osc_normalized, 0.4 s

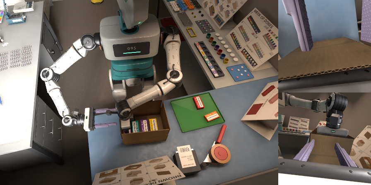R 444 -139 162, 2 100 0, 100 -2 -1, 76. L 472 -74 57, 0 0 -100, -100 0 0, 105. Base. Camera 886 -30 1086, -54 5 -84, 11 99 -1

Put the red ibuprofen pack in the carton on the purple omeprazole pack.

[0.000, 0.000, 0.000, 0.000, 0.000, 0.000, -0.19, 0.002, -0.003, 0.415, 0.000, 0.000, 0.000, -0.64, 0.000, 0.000, 0.000]
